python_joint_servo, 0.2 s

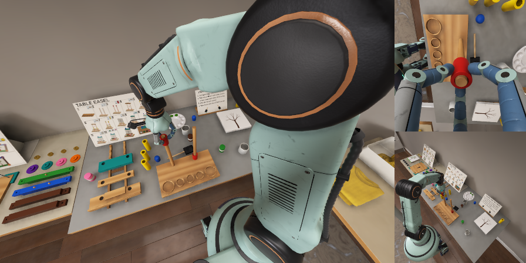R joints -30 14 107 0 55 57, 389 232 1095, -1 3 -100, 89 -45 -2, 27, tips 0 -19 146, 19 11 146, -20 12 146. Torso joints 318. Base. Head -17 53. Camera 40 188 1562, 58 -18 -79, -30 -96 0
arm.servo_j([-0.527, 0.246, 1.861, -0.005, 0.959, 0.994])
arm.gripper.move(0.027)
arm.move_thumb(0.000, -0.019, 0.146)
arm.move_index(0.019, 0.011, 0.146)
arm.move_middle(-0.020, 0.012, 0.146)
torso.move(0.318)
base.move(0.000, 0.000, 0.000)
head.move(-0.300, 0.918)

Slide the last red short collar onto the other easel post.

arm.servo_j([-0.498, 0.318, 1.779, 0.055, 1.069, 0.929])
arm.gripper.move(0.012)
arm.move_thumb(0.000, -0.014, 0.144)
arm.move_index(0.014, 0.008, 0.144)
arm.move_middle(-0.013, 0.008, 0.144)
head.move(-0.299, 0.918)
